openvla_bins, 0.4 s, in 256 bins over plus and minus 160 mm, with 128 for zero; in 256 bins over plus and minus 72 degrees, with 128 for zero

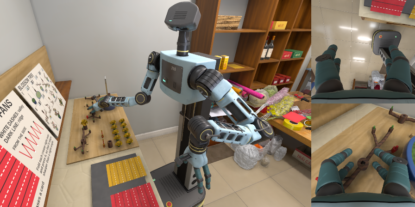R -534 49 1365, -73 29 62, 50 -40 77, 47, tips 19 -32 132, 19 32 131, -19 31 131, -19 -32 131. L 143 277 628, -2 88 47, -48 -42 77, 112, tips 19 66 131, 19 -66 131, -19 -66 131, -19 66 131. Base. Camera 751, 2 -88 -47

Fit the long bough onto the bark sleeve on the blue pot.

126 130 131 128 128 128 109 128 128 128 128 128 128 128 128 128 128 128 128 128 128 128 128 128 128 255 128 128 128 128 128 128 128 128 128 128 128 128 128 128 128
